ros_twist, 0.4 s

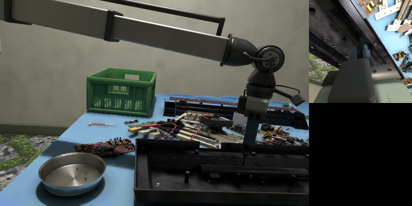R 1066 -292 107, 0 0 -100, 49 87 0, 18. Camera 746 -846 342, 9 96 -26, 99 -7 8

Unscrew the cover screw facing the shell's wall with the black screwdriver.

twist: {linear: {x: -0.003, y: -0.002, z: 0.012}, angular: {x: 0.00, y: 0.00, z: -1.50}}
gripper: {position: 0.010}
